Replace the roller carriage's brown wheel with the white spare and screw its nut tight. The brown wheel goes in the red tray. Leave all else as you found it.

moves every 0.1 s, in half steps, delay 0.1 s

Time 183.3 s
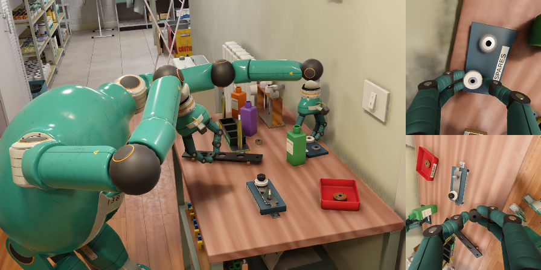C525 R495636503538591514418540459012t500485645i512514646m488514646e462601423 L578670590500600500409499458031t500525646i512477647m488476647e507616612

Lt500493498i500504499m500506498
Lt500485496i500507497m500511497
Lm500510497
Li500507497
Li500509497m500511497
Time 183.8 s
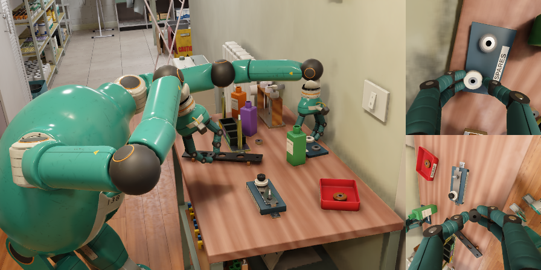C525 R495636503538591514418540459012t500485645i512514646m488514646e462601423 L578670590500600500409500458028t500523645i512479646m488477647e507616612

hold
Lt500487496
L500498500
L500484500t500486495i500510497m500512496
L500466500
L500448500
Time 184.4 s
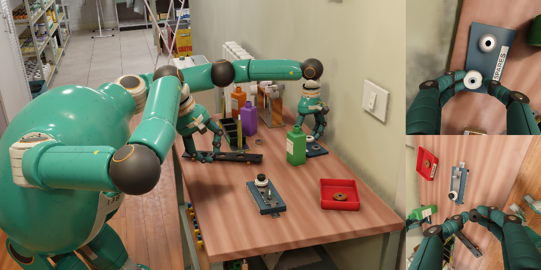C525 R495636503538591514418540459012t500485645i512514646m488514646e462601423 L578668590500600500409499458028t500523645i512479646m488478647e507615612

L500434500t500485495
L499416498i500511497m500513496
L495406494501500497500
L485408474499500489500
L475418454498500479500t500484495
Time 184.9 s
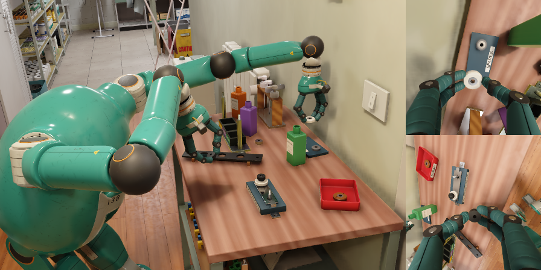C525 R495636503538591514418540459012t500485645i512514646m488514646e462601423 L578647589502600500409501458028t500523645i512479646m488478647e507605611

L465432437497500470500t500484494i500512496
L458450427496500469500m500514495
L455462417494502470500
L454468411494502474500
L453476409492502479500e497488499
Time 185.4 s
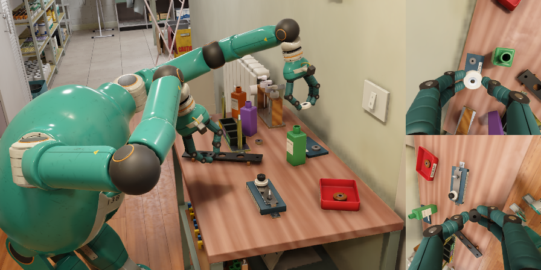C525 R495636503538591514418540459012t500485645i512514646m488514646e462601423 L568631569529596496413525458028t500523645i512479646m488478647e501601621

L452484406491502487500e505488487
L453492407492502493500
L454494407490502498500
L454500407489504501500
L453502407492504502500
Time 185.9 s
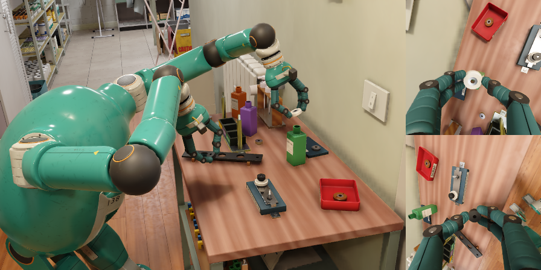C525 R495636503538591514418540459012t500485645i512514646m488514646e462602424 L555628543538592488415530457028t500523645i512479646m488478647e505600613

L453508407495502507500
L454514407499502512500
L457522407504502518500
L460528408508502525500
L464532417512502530500
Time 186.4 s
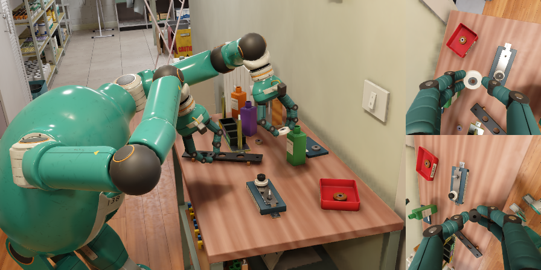C525 R495636503538591514418540459012t500485645i512514646m488514646e462602424 L542632518528595487411520459028t500523645i512479646m488478647e511601591

Ri500486494m500486495 L468536426515502531500
L470540434514502529500e501500411
L475544443511502523500e495494427
L484550463508500516500e497504453
L493560481e503522479
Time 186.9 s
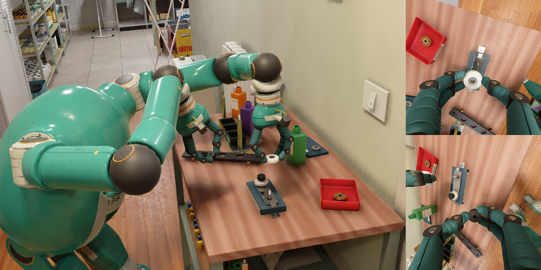C525 R495636503538591514418540459012t500485645i512514646m488515647e462601424 L534643500502600499408502461028t500523645i512479646m488478647e512601569

L499556494499500503500e506532499
L500548500e506526504
L498540501
L500528500
L500516500
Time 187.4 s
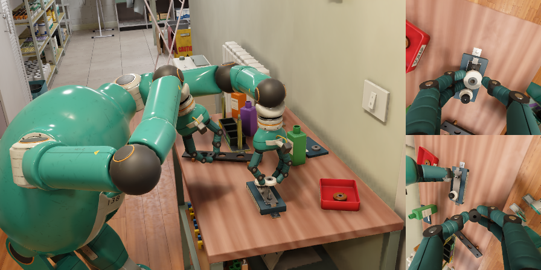C525 R495636503538591514418540459012t500485645i512514646m488515647e462601423 L533656498500600499408499461028t500523645i512479646m488478647e513608570

L500506500
hold
hold
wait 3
L500500500502500499500
L500504500
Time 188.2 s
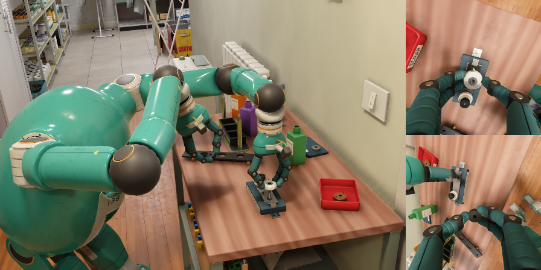C525 R495636503538591514418540459012t500485645i512514646m488515647e462601423 L533658498500600499408500461028t500523645i512479646m488478647e513608570

L500508500
L501510502
L500510500
L500510500
L500512500
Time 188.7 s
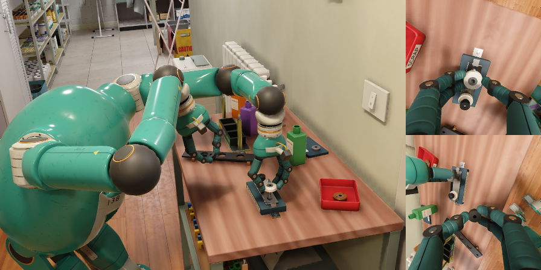C525 R495636503538591514418540459012t500485645i512514646m488515647e462601423 L533660498500600500408500461028t500523645i512479646m488478647e513609570

L500512500
L500512500
L500512500
L500512500
L500510500
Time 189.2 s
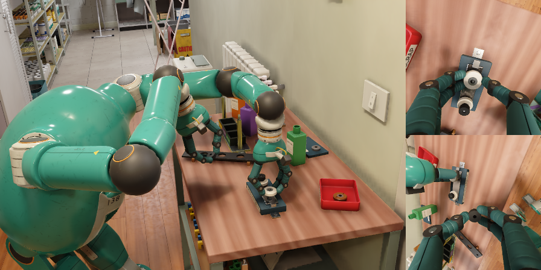C525 R495636503538591514418540459012t500485645i512514646m488515647e462601423 L533663498500600500408500461028t500523645i512479646m488478647e513611570

L500510500
L500512500
L500510500
hold
hold
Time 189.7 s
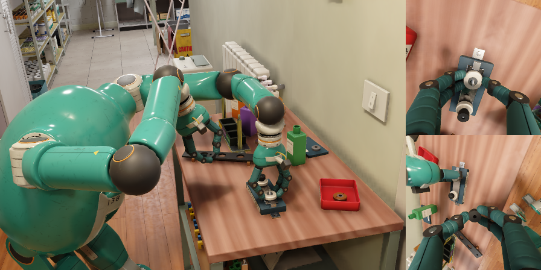C525 R495636503538591514418540459012t500485645i512514646m488515647e462601423 L533666498500600500408500461028t500524645i512479646m488478647e513612570

Lt500492497i500506498m500507498
Lt500501500i500501500m500501500
L500500500t500501500i500498500m500499500
L500496500t500502500i500497500m500497500
L500480500t500503500i500496500m500496500
L500460500t500506500i500493500m500494500
L496440506
L494430519500498496500t500503500
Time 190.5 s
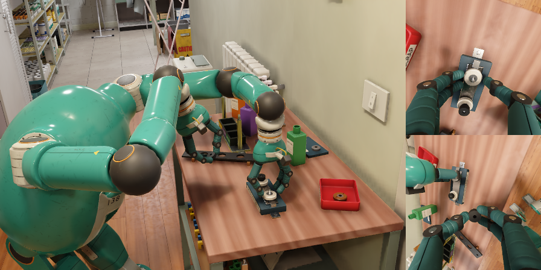C525 R495636503538591514418540459012t500485645i512514646m488515647e462601423 L533660498500600500408500461039t500529645i512473646m488472647e513608570

L483434546497498488500t500509500i500490500m500490500
L470446575491496482500t500513500i500486500m500487500
L463458592489496478500t500512500m500488500
R503500501 L461464597489496478500
R517504498498502505500 L464468591490496480500
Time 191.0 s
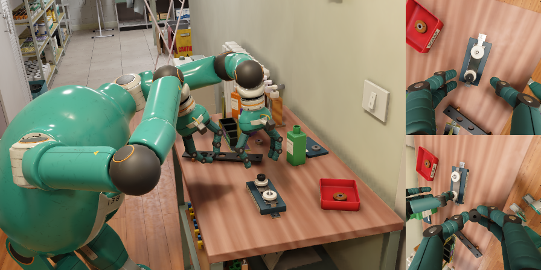C525 R495636503538591514418540459012t500485645i512514646m488515647e462602423 L526644516515599493410511458066t500542646i512459647m488459647e510601596

R536510496496502511500 L467470583491496482500
R555514495494502516500 L472474574494496483500
R571516494492502520500 L474478566495496485500
R584520490491502522500 L478482555495498489500
R590522489492504524500 L483484546496498491500
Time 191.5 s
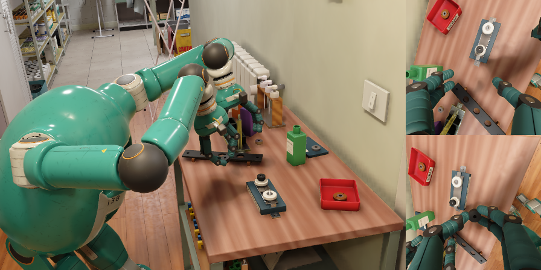C525 R509639501525596509413526459012t500485645i512514646m488515647e467604432 L518637536532594487414523454069t500544646i512457646m488457647e501597619

R591522491490504525500 L485486538496498493500
R583524493491502522500 L489490528497498495500
R568532493494498519500 L494496514
R552540492495492513500
R531542496496488506500
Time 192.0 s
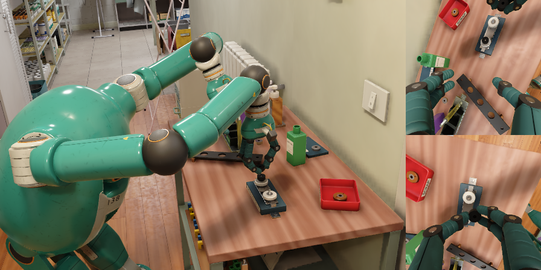C525 R530647499503600502409503458012t500485645i512514646m488515647e475606451 L515634544538591485416526452069t500544646i512457646m488457647e496596626

R515542499496486502500
R506536499497488499500
R502528499499490498500
R500516500
R500504500
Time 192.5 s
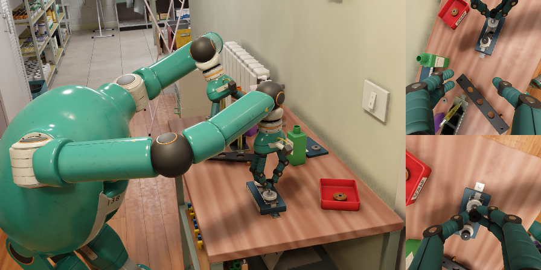C525 R533657498501600500414501448012t500485645i512514646m488515647e476611452 L516634544537592485416526452069t500544646i512457646m488457647e496596626

Rt500518492i500485494m500485494
hold
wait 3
R500502500501500502500
R502504499
R502506499e501496502
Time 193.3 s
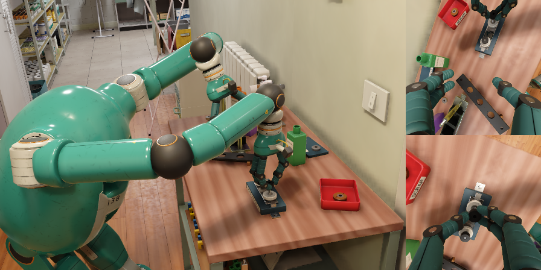C525 R533657498500600500414500448012t500485645i512514646m488515647e476611452 L516634544537592485416526452069t500544646i512457646m488457647e496596626

R500508500
R500508500
R500510500
R500512500
R500512500
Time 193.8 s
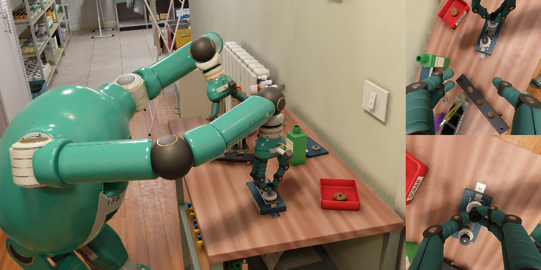C525 R533660498500600500414500448012t500485645i512514646m488515647e476611452 L516634544537592485416526452069t500544646i512457646m488457647e496596626

R500508500
R500506500
R500504500
R500504500
hold
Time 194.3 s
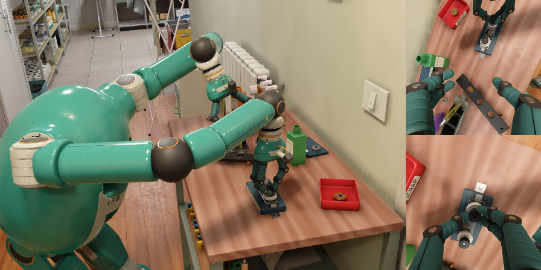C525 R533661498500600500414500448012t500485645i512514646m488515647e476612452 L515634544537591485416526452069t500544646i512457646m488457647e496596626

R500504500
R500506500
R500500500
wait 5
R500502500500526500500
R500502500500556500500
R499502498500582500500
R499502498500600500500
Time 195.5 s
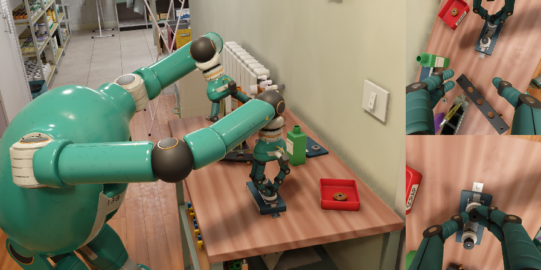C525 R533661498500600500403500475012t500485645i512514646m488514647e476613452 L516634544537592485416526452069t500544646i512457646m488457647e496596626

R499502498500606500500e499498498
R499502498500610500500
R500502500500610500500
R500502500502608499500
R500502500502608499500e501498497
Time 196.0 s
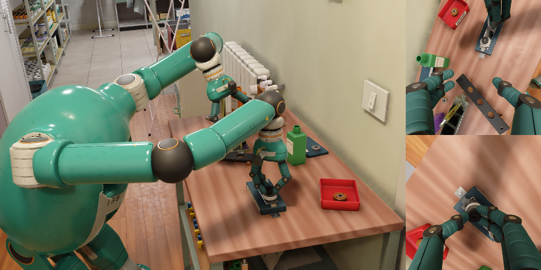C525 R533661498500600500427500569012t500485645i512514646m488514646e476613451 L515634544537591485416526452069t500544646i512457646m488457647e496596626

R500502500500608500500
R500502500500610500500
R498502501500610500500
R501502502500610500500e497496499
R501502502500608500500
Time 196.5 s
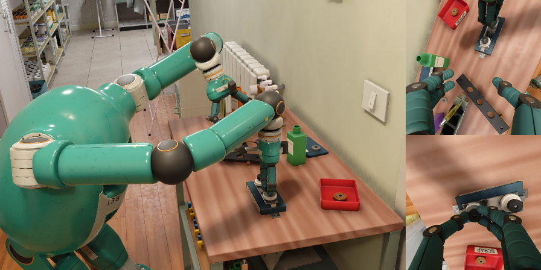C525 R533662498500600500521500598012t500485645i512514646m488514646e476613451 L515634544537592485416526452069t500544646i512457646m488457647e496596626

R501502502502610499500
R501502502502610499500
R501502502500608500500e501498502
R501502502500608500500
R503500501500610500500
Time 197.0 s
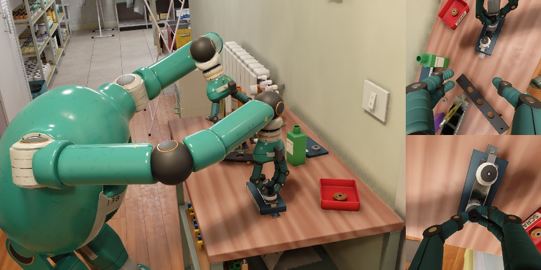C525 R532662498500600500595500532012t500485645i512514646m488514646e476613451 L515634544537592485416526452069t500544646i512457646m488457647e496596626

R503502501500610500500
R503502501499610498500e501496502
R503502501499610498500
R503500501500610500500
R503500501502608499500
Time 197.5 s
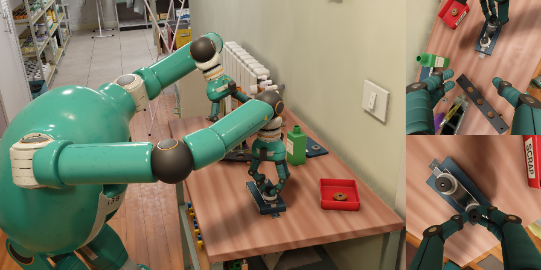C525 R532662499500600500576500435012t500485645i512514646m488514646e476613451 L515634544537591485416526452069t500544646i512457646m488457647e496596626

R502502499502608499500e503498501
R502500499500608500500
R502500499500610500500
R502500499500606500500
R502500499500590500500e502496504
